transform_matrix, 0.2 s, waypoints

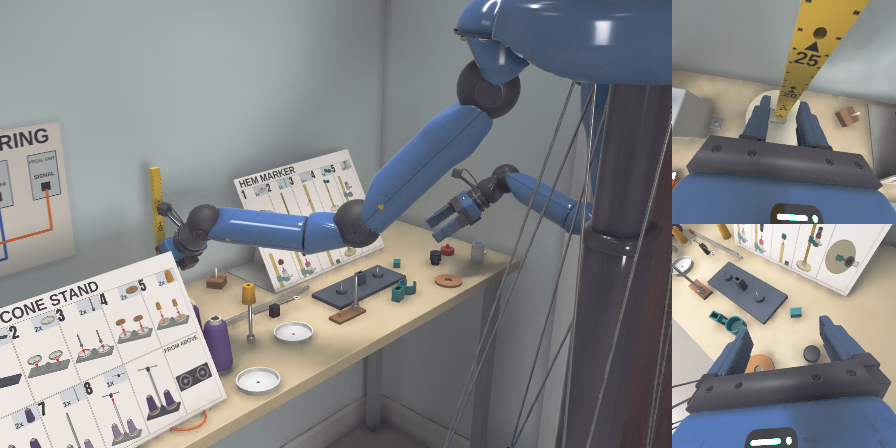R 409 -120 118, 55 55 -62, 71 -71 0, 94. L 703 519 125, 74 -2 -67, -2 -100 0, 38. Base. Camera -635 1386 822, 64 -68 -36, -73 -68 1
right matrix: 0.441 0.706 0.554 0.409 0.438 -0.708 0.554 -0.120 0.784 -0.002 -0.621 0.118; gripper: 0.094
left matrix: 0.674 -0.023 0.739 0.703 -0.014 -1.000 -0.018 0.519 0.739 0.002 -0.674 0.125; gripper: 0.038
base: 0.000 0.000 0.000

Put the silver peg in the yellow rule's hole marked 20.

right matrix: 0.441 0.706 0.554 0.409 0.438 -0.708 0.554 -0.120 0.784 -0.001 -0.621 0.118
left matrix: 0.675 -0.023 0.738 0.696 -0.013 -1.000 -0.019 0.519 0.738 0.003 -0.675 0.131
